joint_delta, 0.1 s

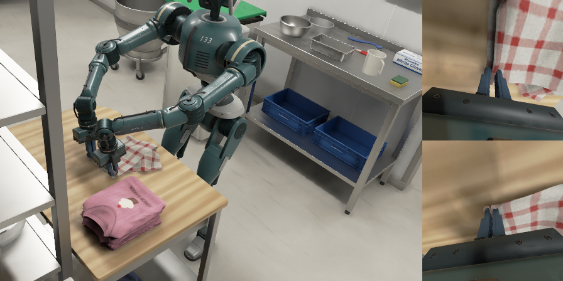R joints 71 11 -90 55 84 -68 -47, 561 -41 816, 1 18 -98, -100 1 -1, 4. L joints 73 7 -94 42 89 -81 -55, 552 90 817, -17 -1 -99, -99 0 17, 10. Torso joints 424. Base. Camera 1255 1126 1892, -62 -52 -58, -71 69 14

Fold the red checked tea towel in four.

R498498499494501500497501 L496494499488501498494495
